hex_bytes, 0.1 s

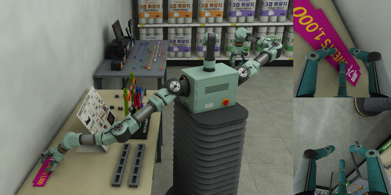R 638 737 2027, -6 100 2, -99 -6 9, 44, tips 0 -30 147, 26 15 147, -26 15 146. L -593 1025 1281, -68 73 8, -73 -68 8, 43, tips 0 30 146, 25 -14 146, -26 -13 147. Base. Camera 1052, -1 44 90, 100 3 0

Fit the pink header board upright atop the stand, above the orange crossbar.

800800800800800800B058008008008008008008008008008437C27C5800800800AC5800800800800800800800800800800800800
